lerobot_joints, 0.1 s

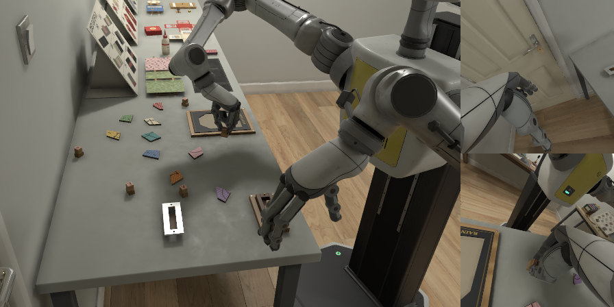R joints 98 89 -119 114 -43 69 63, 391 -314 73, 1 0 -100, -70 72 -1, 3, tips 16 36 134, 17 63 135, 7 47 74, -11 44 66. L joints 60 78 -22 111 -103 95 -138, 550 306 265, 0 0 -100, -100 0 0, 104, tips 9 10 133, 25 -112 135, 6 -113 135, -11 -113 131. Torso joints 595. Base. Camera 875 701 705, -37 -75 -54, -91 42 4
{"right_j1.pos": 97.6, "right_j2.pos": 89.5, "right_j3.pos": -119.3, "right_j4.pos": 113.6, "right_j5.pos": -43.0, "right_j6.pos": 69.3, "right_j7.pos": 63.0, "right_grip.pos": 3, "right_thumb_x.pos": 16.1, "right_thumb_y.pos": 35.6, "right_thumb_z.pos": 133.7, "right_index_x.pos": 17.1, "right_index_y.pos": 63.0, "right_index_z.pos": 135.1, "right_middle_x.pos": 7.2, "right_middle_y.pos": 47.3, "right_middle_z.pos": 74.3, "right_ring_x.pos": -11.2, "right_ring_y.pos": 43.8, "right_ring_z.pos": 65.9, "left_j1.pos": 60.2, "left_j2.pos": 77.7, "left_j3.pos": -22.0, "left_j4.pos": 111.4, "left_j5.pos": -102.9, "left_j6.pos": 94.9, "left_j7.pos": -137.6, "left_grip.pos": 100, "left_thumb_x.pos": 8.8, "left_thumb_y.pos": 9.9, "left_thumb_z.pos": 133.1, "left_index_x.pos": 24.9, "left_index_y.pos": -112.5, "left_index_z.pos": 134.8, "left_middle_x.pos": 6.5, "left_middle_y.pos": -112.6, "left_middle_z.pos": 135.3, "left_ring_x.pos": -11.4, "left_ring_y.pos": -113.2, "left_ring_z.pos": 131.3, "t1.pos": 595.3, "forward.pos": 0.0, "left.pos": 0.0, "turn_left.pos": 0.0}

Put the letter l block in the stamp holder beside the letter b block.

{"right_j1.pos": 99.8, "right_j2.pos": 83.5, "right_j3.pos": -116.3, "right_j4.pos": 113.4, "right_j5.pos": -44.4, "right_j6.pos": 76.1, "right_j7.pos": 58.5, "right_grip.pos": 0, "right_thumb_x.pos": 16.8, "right_thumb_y.pos": 45.2, "right_thumb_z.pos": 131.2, "right_index_x.pos": 18.3, "right_index_y.pos": 53.6, "right_index_z.pos": 132.1, "right_middle_x.pos": 7.2, "right_middle_y.pos": 47.3, "right_middle_z.pos": 71.3, "right_ring_x.pos": -11.2, "right_ring_y.pos": 44.8, "right_ring_z.pos": 62.9, "left_j1.pos": 60.2, "left_j2.pos": 77.7, "left_j3.pos": -22.1, "left_j4.pos": 111.3, "left_j5.pos": -102.9, "left_j6.pos": 94.8, "left_j7.pos": -137.7, "left_grip.pos": 100, "left_thumb_x.pos": 8.8, "left_thumb_y.pos": 9.9, "left_thumb_z.pos": 133.1, "left_index_x.pos": 24.9, "left_index_y.pos": -112.5, "left_index_z.pos": 134.8, "left_middle_x.pos": 6.5, "left_middle_y.pos": -112.6, "left_middle_z.pos": 135.3, "left_ring_x.pos": -11.4, "left_ring_y.pos": -113.2, "left_ring_z.pos": 131.3, "t1.pos": 595.2, "forward.pos": 0.0, "left.pos": 0.0, "turn_left.pos": 0.0}
